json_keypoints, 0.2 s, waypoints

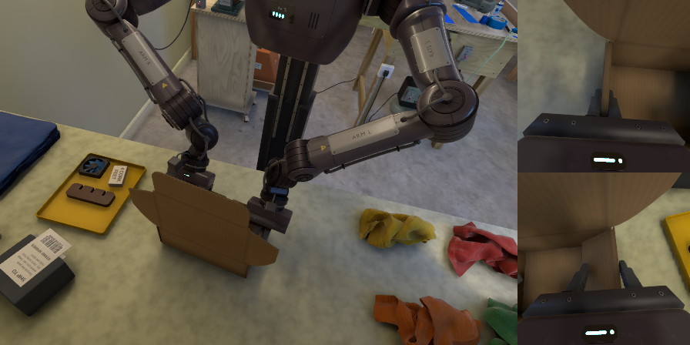R 508 -121 64, 55 -1 -84, -2 -100 0, 56. L 507 91 30, 54 -1 -84, -2 -100 0, 9. Base. Camera 897 148 741, -66 -15 -74, -34 93 12
{"right": {"points": [442.4, -119.4, 164.4, 508.9, -82.6, 64.1, 507.0, -158.5, 63.7]}, "left": {"points": [442.0, 92.4, 130.3, 507.1, 76.4, 29.7, 507.6, 105.5, 29.6]}, "base": [0.0, 0.0, 0.000]}

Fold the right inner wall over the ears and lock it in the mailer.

{"right": {"points": [443.3, -122.5, 154.4, 509.7, -96.9, 54.1, 508.8, -150.9, 54.2]}, "left": {"points": [440.6, 94.0, 122.6, 505.8, 82.5, 22.0, 506.1, 102.5, 21.9]}}
